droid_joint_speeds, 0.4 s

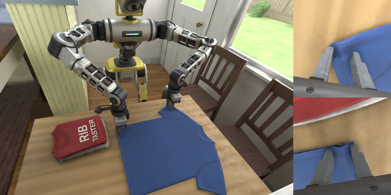R joints 98 26 -125 81 -77 60 -41, 505 -163 794, 0 0 -100, -100 0 0, 30. L joints 87 39 -108 104 83 -71 -23, 418 152 794, 0 0 -100, 100 0 0, 31. Torso joints 362. Base. Camera 972 -241 1395, -71 31 -64, 33 94 9

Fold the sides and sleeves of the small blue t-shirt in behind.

[0.00, 0.00, 0.00, 0.01, -0.01, -0.01, 0.01, 0.77, 0.00, 0.00, 0.00, 0.00, 0.00, 0.01, 0.00, 0.78, 0.000, 0.000, 0.000, 0.000]
